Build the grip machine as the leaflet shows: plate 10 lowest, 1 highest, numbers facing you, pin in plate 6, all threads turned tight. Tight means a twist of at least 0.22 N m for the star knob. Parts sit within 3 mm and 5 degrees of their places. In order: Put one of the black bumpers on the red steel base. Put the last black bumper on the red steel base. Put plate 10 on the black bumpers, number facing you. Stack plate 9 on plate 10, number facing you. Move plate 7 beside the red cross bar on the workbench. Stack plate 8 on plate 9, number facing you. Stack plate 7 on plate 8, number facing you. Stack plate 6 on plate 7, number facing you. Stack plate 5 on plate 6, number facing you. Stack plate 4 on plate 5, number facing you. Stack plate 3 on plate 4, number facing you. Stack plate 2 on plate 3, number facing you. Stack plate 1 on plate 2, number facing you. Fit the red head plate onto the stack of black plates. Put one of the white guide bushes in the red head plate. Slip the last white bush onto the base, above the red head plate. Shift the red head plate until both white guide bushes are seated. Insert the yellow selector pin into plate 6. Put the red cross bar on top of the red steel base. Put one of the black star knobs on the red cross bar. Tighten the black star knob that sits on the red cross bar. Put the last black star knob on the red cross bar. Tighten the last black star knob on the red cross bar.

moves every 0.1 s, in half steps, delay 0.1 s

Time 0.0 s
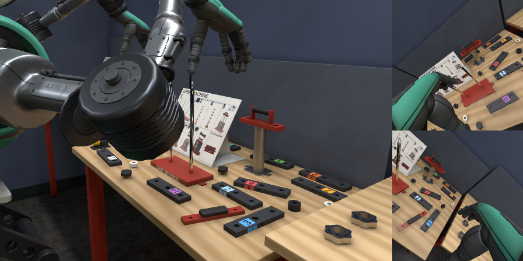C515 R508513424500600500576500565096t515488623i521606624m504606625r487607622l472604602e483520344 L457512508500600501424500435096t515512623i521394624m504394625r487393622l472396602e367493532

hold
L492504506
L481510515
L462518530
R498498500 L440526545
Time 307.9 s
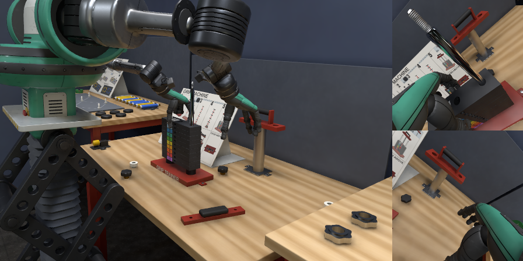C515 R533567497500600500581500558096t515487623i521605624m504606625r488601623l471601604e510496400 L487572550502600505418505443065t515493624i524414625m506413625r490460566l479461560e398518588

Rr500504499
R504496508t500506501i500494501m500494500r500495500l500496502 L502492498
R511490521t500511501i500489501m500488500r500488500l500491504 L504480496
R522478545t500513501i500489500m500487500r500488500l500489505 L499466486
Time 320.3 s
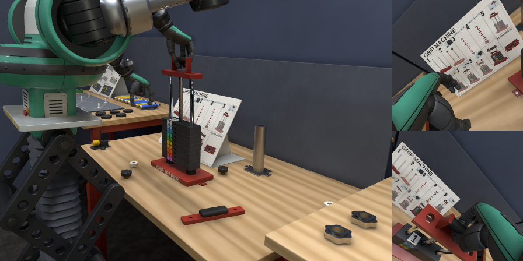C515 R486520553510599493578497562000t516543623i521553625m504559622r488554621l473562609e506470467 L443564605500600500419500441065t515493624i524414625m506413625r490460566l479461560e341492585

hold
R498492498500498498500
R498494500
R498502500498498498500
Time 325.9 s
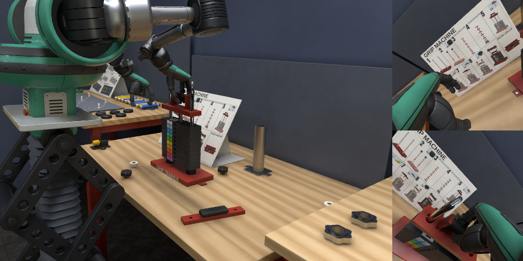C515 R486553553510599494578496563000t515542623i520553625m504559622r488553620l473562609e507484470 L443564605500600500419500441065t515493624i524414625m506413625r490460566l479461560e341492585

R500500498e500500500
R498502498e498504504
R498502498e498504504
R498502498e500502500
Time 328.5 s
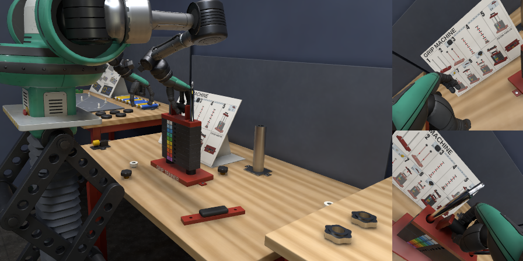C515 R486562553510599494577496564000t515542623i520553625m504559622r487553621l472562608e507489472 L443564605500600500419500441065t515493624i524414625m506413625r490460566l479461560e341491585

hold
R498490500
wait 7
R498500498500500500500t500517493i500485494r500499500l500498500
R498502498t500505498i500496498l500499500
R498504496t500499500i500501500m500501500r500501500l500501500
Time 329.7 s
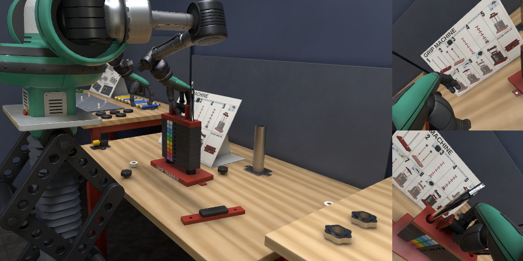C515 R486562553510599494577496564000t514542623i519554625m504559622r487553621l472562609e507489472 L443564605500600500419500441065t515493624i524414625m506413625r490460566l479461560e341491585

Rt500499500i500501500m500502500r500502500l500501500
Rt500498500i500501500m500503500r500502500l500502500
Rt500498500i500501500m500503500r500503500l500502500
Rt500491500i500508499m500507501r500509500l500506500
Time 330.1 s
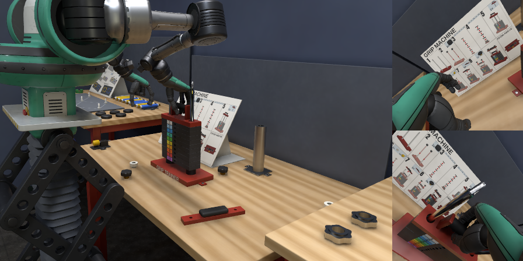C515 R485562553510599494577496564005t514539623i519556625m504562622r487556621l472564609e507489472 L443564605500600500419500441065t515493624i524414625m506413625r490460566l479461560e341491585

Rt500485501i500513499m500514502r500514500l500511500
Rt501485501i501515500m500513503r500511500
Rm500507502r500509501l500505500
Rm500501501
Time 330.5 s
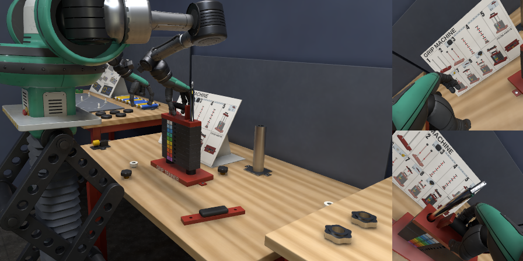C515 R485562553510599494577496564035t515524624i520572625m504576625r487570621l472575609e507490472 L443564605500600500419500441065t515493624i524414625m506413625r490460566l479461560e341491585

Rt500498500i501501500m500498500
Rm500497500
hold
R500500500
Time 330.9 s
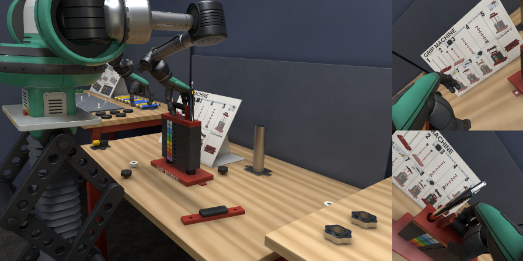C515 R485562553510599494577496564036t515522624i521573625m504573625r487572622l472575609e507490472 L443564605500600500419500441065t515493624i524414625m506413625r490460566l479461560e341491585

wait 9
R502500500
hold
R502500500
hold
hold
hold
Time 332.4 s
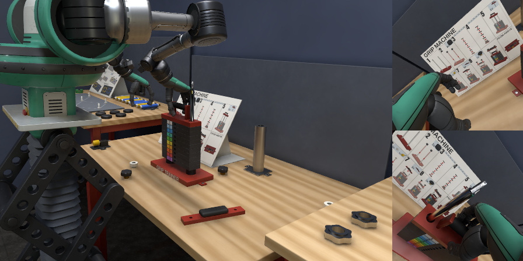C515 R486562553510599494577496564036t515522624i521573625m504572625r487572622l472575609e507490472 L443564605500600500419500441065t515493624i524414625m506413625r490460566l479461560e341491585

Li499499500m500502499
Lt500505501i498493501m499516494
Lt500512500i495487500m499531480
Lt500516499i494484499m500538459
Lt500513498i494489498m501525459
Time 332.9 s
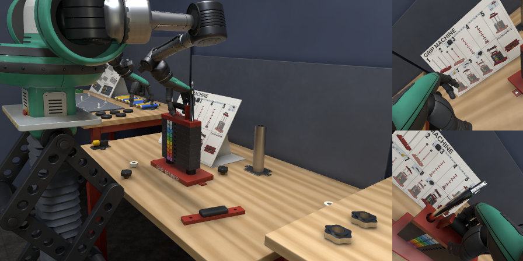C515 R486562553510599494577496564036t515522624i521573625m504572625r487572622l472575609e507490472 L443564605500600500419500441067t515505625i519400625m505447602r490460566l479461560e341491585

hold
Lm501501491
Lm500500496
Lm500500498
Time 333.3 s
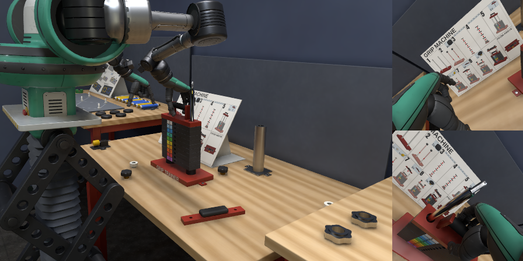C515 R486562553510599494577496564036t515522624i521573625m504572625r487572622l472575609e507490472 L443564605500600500419500441072t515512623i515395624m506456575r490460566l479461560e341491585

hold
R500498500 L500500498t500494501i499507501
R500488500 L495510490498498498500t500488501i499512501
R500474500 L491524478494496496500t500485501i500516501
R496456496 L482546459487492491500t500488500i500513500
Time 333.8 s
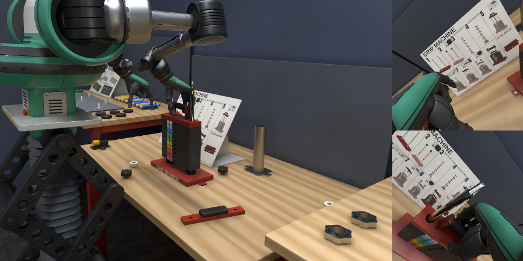C515 R486560553510599494577496564036t515522624i521573625m504572625r487572622l472575609e507489471 L442567603502600498420500440053t515500624i515408625m506457574r490460566l479461560e341491585

R489442489 L477564443483488485500t500488500i500513500
R473444475e503466490 L472576433479486483500t500497500i500501500
R458454464 L470578430479488483500t501490500i501509500m500500499r500500499l500500499
R445462453498500502500 L470576430479488483500t500499500i500502500m501500500r499500500l501500500
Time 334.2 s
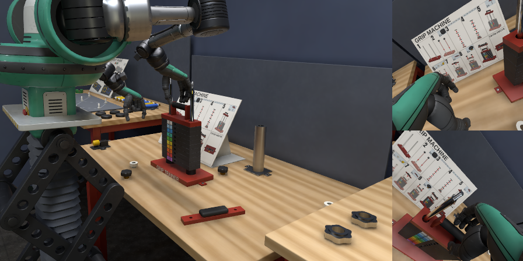C515 R480549548510599494577496564036t515522624i521573625m504572625r487572622l472575609e508483469 L437581590513598485426500433038t515490625i515418625m506457574r490460566l478461559e339491584

R443466443 L472574435481488483500t500496500i500504500m500500501
R454466428 L477568441483488483500t500498500i500504500m500500501
R473464415500502500500 L477564443485488483500t501485498i502516498m500500498r500500498l500500498
R511472411e526474434 L477560445485488485500t500498500i500499500m500500499r501500500l500501500
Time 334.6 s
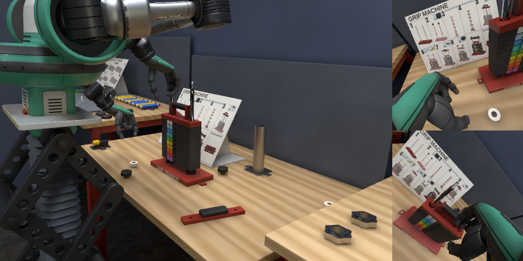C515 R471542534510599494577496564036t515522624i521573625m504572625r487572622l472575609e510480464 L433596577527593475432500427026t515483624i516427625m506457574r490460566l479461559e340496584

R547486413 L479556449487490487500l500500501
R580506424 L486544459489492489500i499492501m500500501r500500501l500500501
R599520437498500500500 L490530470493494490500
R607534448e517516379 L495516484
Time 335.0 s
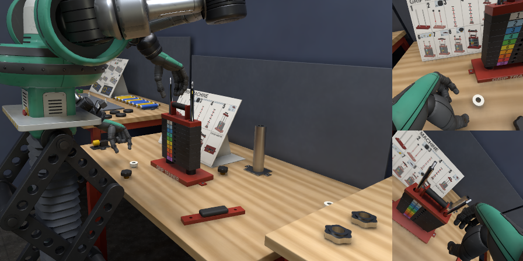C515 R485542518509599494577497564036t515522624i521573625m504572625r487572622l472575609e516479441 L430605568537588470436500423031t515484624i515422626m506457574r490460566l479461560e342502584

R610540456e506514390
R610542460
R608546462498500498500
R606552462
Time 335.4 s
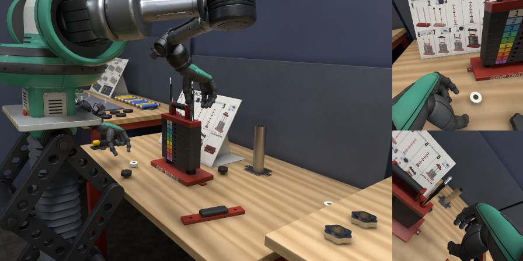C515 R507551509509599493577497564036t515522624i521573625m504572625r487572622l472575609e516483420 L429606568537588470437500423031t515485624i515422626m506457574r490460566l478461560e342503584

R604554460
R598556459
R586556457e486516455
R564544464
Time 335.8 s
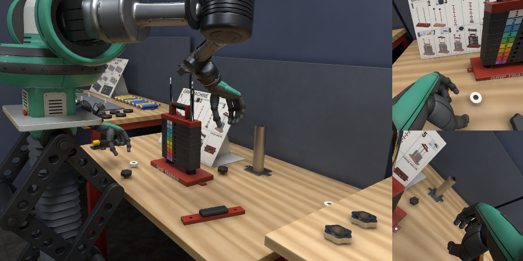C515 R528563501509599493577497564036t515522624i521573625m504572625r487572622l472575609e513488407 L429606568537588470437500423031t515485624i515422626m506457574r490460566l478461560e342503584

R541530474
R519516485
hold
hold
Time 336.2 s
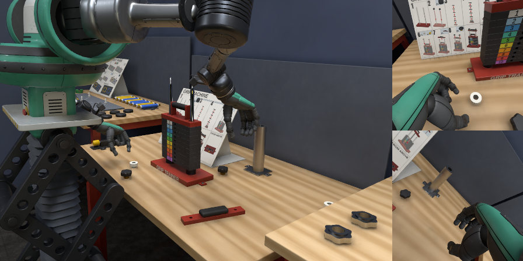C515 R533567497510599494577497564036t515522624i521573625m504572625r487572622l472575609e512490404 L429606568537588470437500423031t515485624i515422626m506457574r490460566l478461560e342503584

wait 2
R500500500 L508504498
L520512495
L534520490498500500500
L541526488t500497500i500503500
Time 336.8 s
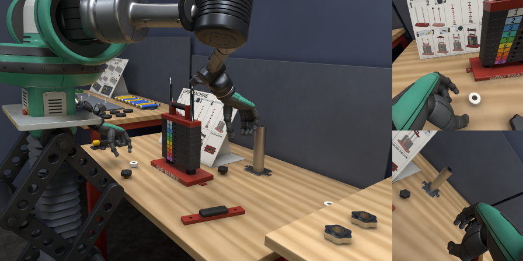C515 R533567497510599494577497564036t515522624i521573625m504572625r487572622l472575609e512490404 L432608567537588469437500423031t515485624i515422626m506457574r490460566l478461560e345507585

L539530488t500495500i500504500
L531530488t501492499i501507499m500500497r500500497l501500498
L521524489t500498500i500502500m499500500r500500499l501500500
L513520489500500498500t500499500i500502500m500500501r500500501
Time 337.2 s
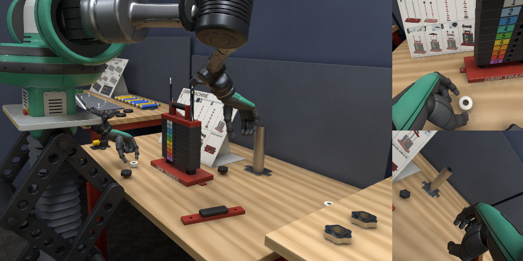C515 R533567498510599494577497564036t515522624i521573625m504572625r487572622l472575609e512490404 L440614564537587469436499423022t515479624i516428625m506457573r490460565l479461559e350515585

L506512494t499497500i499503500l500500501
L502506496i500505500
Lt500496500i500505500
Lt500496500i500505500
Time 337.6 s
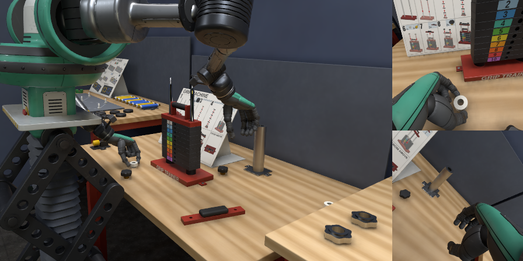C515 R533567498510599494577497564036t515522624i521573625m504572625r487572622l472575609e512490404 L441616563538587469436500423018t515476624i515430625m507457574r490460566l479461560e351517584

Lt501500500i500501500
Lt501496499i501505499m500500499r500500499l500500499
Lt501494498i501507498m500500497r500500497l501500497
Lt500492498i501508498
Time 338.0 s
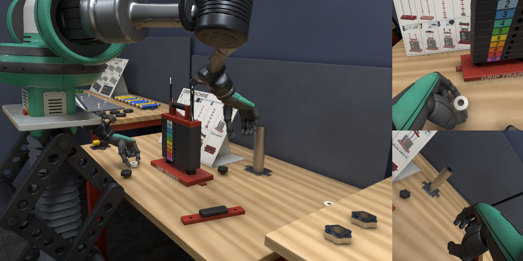C515 R533567498510599494577497564036t515522624i521573625m504572625r487572622l472575609e512490404 L441616563538587469436500423016t515475624i516432625m507457574r490460566l479461559e351517584

Lt500493499m500500497r500500497l501500497
Lm500500497r500500497
Li500506499m500500497r500500497l500500498
Lm500500497r500500497l500500498
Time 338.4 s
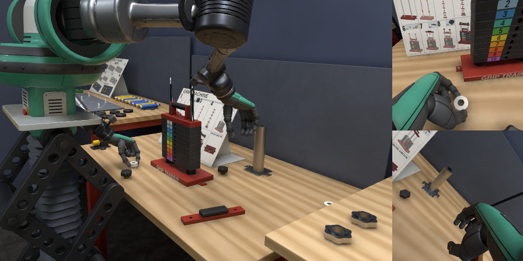C515 R533567498510599494577497564036t515522624i521573625m504572625r487572622l472575609e512490404 L441616563538587469436500423016t515475624i516433625m507456569r490460562l479461556e351517584

L500498500
L500490500m500500497r500499498l500499498
L500478500
L502458502
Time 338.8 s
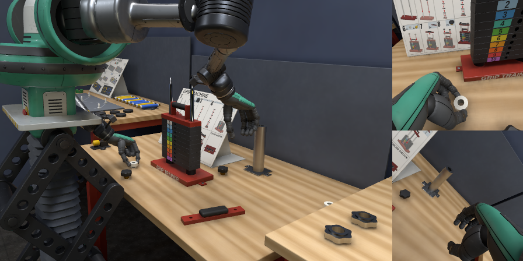C515 R533567498510599494577497564036t515522624i521573625m504572625r487572622l472575609e512490404 L441615563538587469437500423016t515475624i515432625m507456566r490460559l479460553e350515585

L502440504t499493499m500499499r500499499l500499499
L505424514500502500500
L509414526
L516406537500504500500
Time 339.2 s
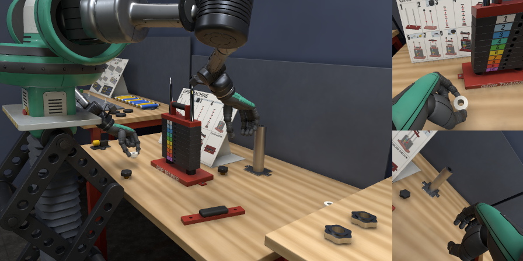C515 R533567498510599494577497564036t515522624i521573625m504572625r487572622l472575609e512490404 L442602565537587469436500423016t514475624i515432625m507456565r490459558l478459552e346505586

L525402549500506500500
L533402552500508500500
L539406552500508500500
L545414550500510500500
